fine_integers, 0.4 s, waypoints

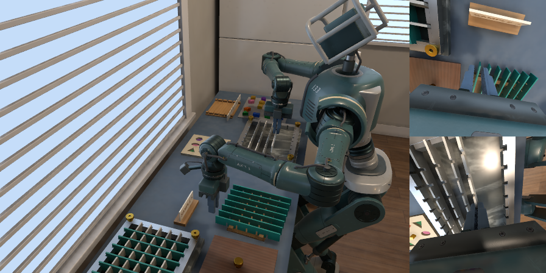R 253 -53 80, 0 0 -100, -100 -2 0, 3. L 364 474 79, -1 0 -100, -7 -100 0, 17. Base. Camera 121 1239 799, 28 -81 -51, -95 -32 -1
25342,-5335,7973,22414,-21981,71,330,36374,47405,7933,-31379,1167,87,1710,0,0,0

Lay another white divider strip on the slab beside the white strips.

25114,-5061,7273,22407,-21996,11,30,36396,47370,7941,-31383,1166,87,1710,0,-1,0
